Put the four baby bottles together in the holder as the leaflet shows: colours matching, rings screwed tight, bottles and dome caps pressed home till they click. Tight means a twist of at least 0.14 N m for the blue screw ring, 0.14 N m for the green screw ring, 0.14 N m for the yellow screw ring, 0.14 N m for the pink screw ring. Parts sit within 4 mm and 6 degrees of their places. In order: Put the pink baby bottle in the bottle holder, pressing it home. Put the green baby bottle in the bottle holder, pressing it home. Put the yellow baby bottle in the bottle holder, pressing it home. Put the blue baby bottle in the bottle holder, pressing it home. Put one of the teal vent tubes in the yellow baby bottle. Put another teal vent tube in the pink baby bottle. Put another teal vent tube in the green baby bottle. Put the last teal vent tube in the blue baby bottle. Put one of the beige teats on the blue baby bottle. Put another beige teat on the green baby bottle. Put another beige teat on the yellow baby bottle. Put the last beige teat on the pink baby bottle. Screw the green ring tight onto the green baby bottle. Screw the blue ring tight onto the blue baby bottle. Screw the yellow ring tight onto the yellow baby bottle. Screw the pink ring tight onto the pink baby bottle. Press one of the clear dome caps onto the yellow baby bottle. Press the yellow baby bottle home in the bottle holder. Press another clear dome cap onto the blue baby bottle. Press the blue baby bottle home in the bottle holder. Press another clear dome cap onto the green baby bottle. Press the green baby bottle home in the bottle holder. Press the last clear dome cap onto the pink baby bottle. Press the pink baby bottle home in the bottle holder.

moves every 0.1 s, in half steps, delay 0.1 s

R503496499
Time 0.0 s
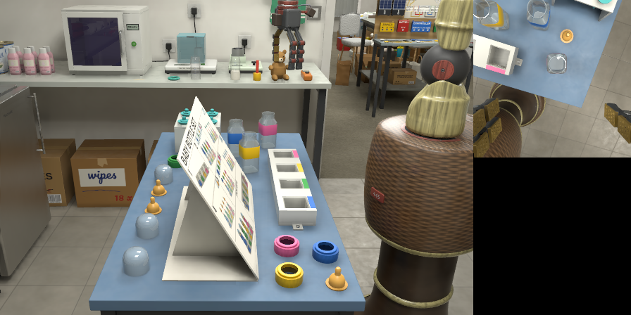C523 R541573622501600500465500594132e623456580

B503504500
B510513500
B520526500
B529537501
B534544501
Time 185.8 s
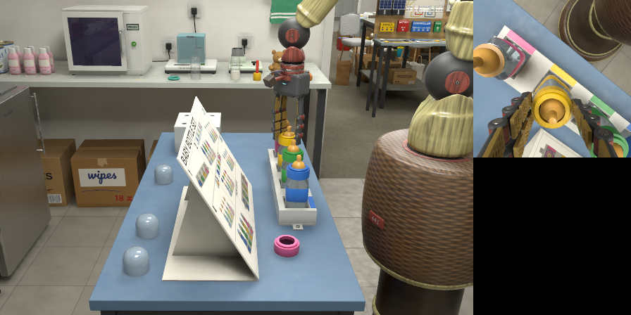C523 R538607552501600500557500418054e607461537

R503502499500548500500
R501502498500522500500
hold
hold
R504494501499498502500
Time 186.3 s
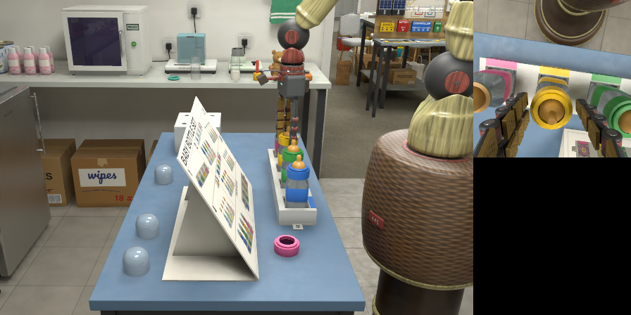C523 R538608552501600500519500402068e606461537

R504494501500486500500
R504494501502472501500
R503496499502454501500
R503496499500440500500
R503496499500418500500
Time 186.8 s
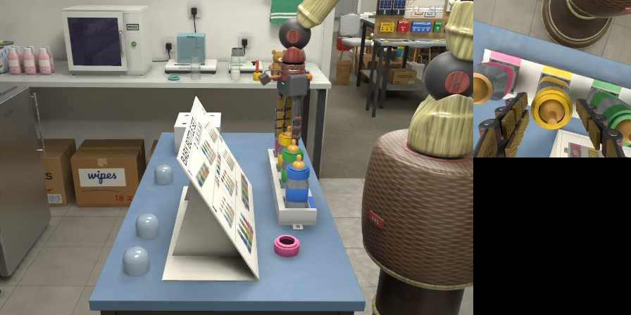C523 R538608552500600500536500407068e607461537

R502498501500402500500
R502498501500394500500
R503498499500392500500
R503496499500392500500
R503496499500390500500
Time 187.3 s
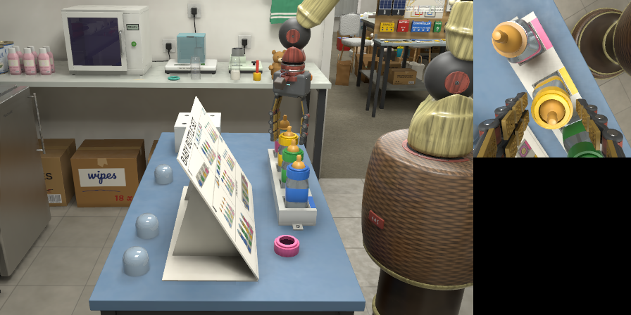C523 R538608552500600500593500463068e607461537

R502496501500390500500
R502498501500392500500
R502498501502392501500
R503498499502392501500
R503496499500392500500
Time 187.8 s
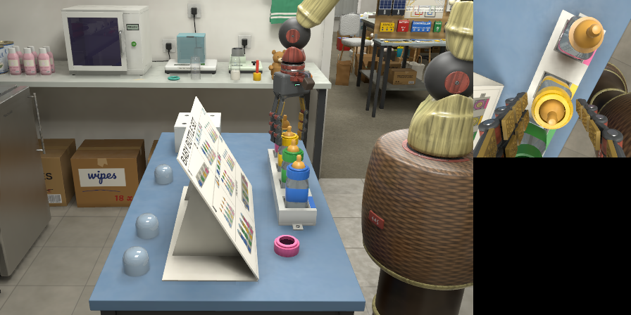C523 R538608552500600500584500554067e607461537

R503496499500392500500
R502498501500390500500
R502498501502390501500
R503498499502392501500
R503496499500392500500
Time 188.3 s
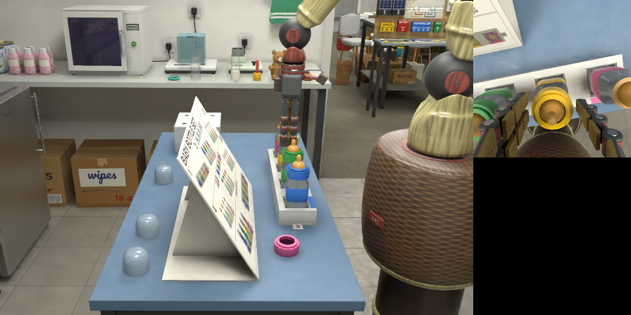C523 R538608552500600500505500600067e607461537

R503498499501392498500
R502498501500390500500
R500498500502390501500
R503496499502392501500
R503496499502392501500
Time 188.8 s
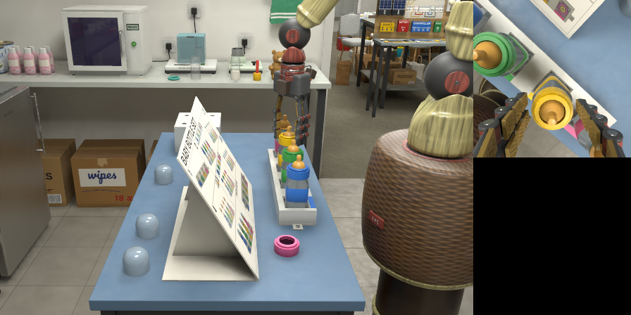C523 R538608552500600500422500563068e607461537

R503496499500392500500
R503498499500392500500
R503498499500396500474
R503498499500422500500
R502496501500454500500
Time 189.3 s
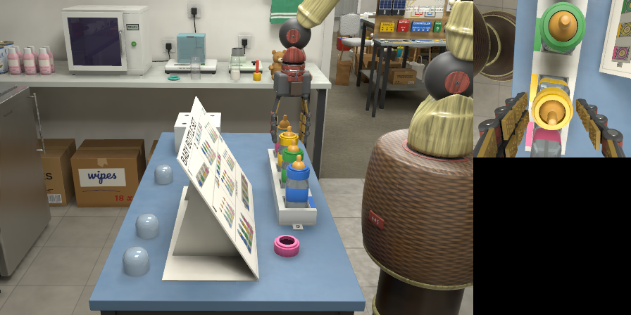C523 R539608552500600500403500475068e607461537

R502496501500482500500
hold
hold
hold
hold
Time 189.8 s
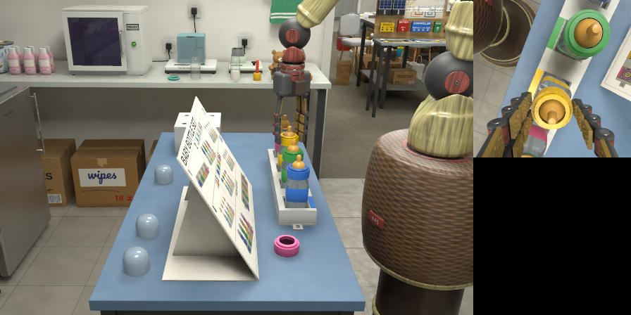C523 R538608552500600500410500456055e607461537

hold
hold
R503498499500524500500
R503500499500552500500
R503500499500582500500
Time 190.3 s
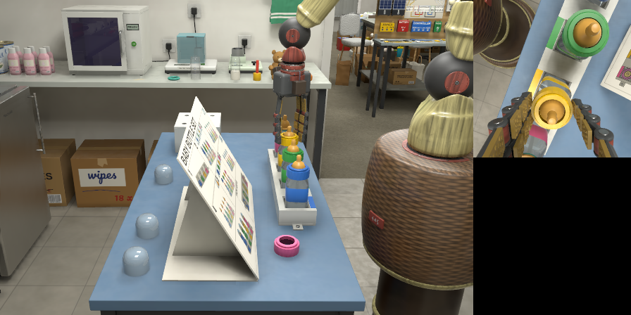C523 R538608552500600500408500460054e607461537

R503500499500600500500
R503502499500608500500
R503502499500610500500
R503502499500610500500
R503502499500612500500
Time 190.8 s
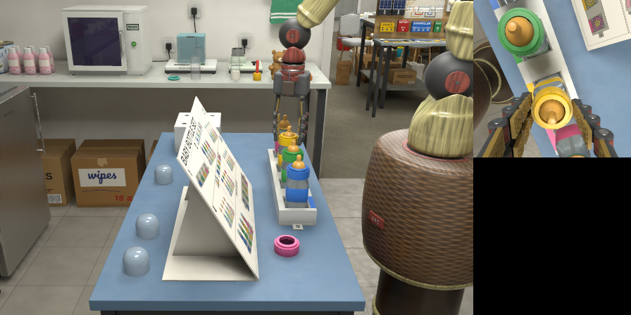C523 R538608552500600500408500540054e607461537

R503502499500610500500
R503502499499610502500
R503502499499610502500
R503502499499612502500
R503502499500612500500
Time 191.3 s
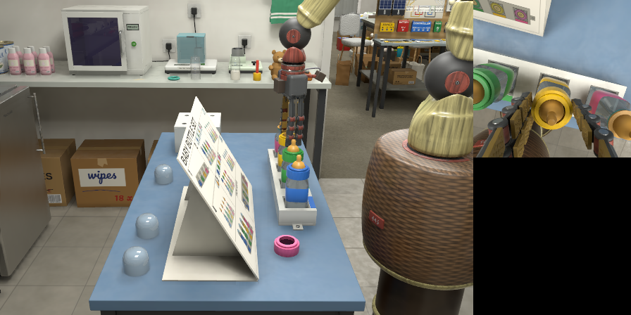C523 R538608553500600500480500598054e607461537

R503502499499610502500
R503502499499610502500
R503502499499610502500
R503502499499610502500
R503502499499610502500
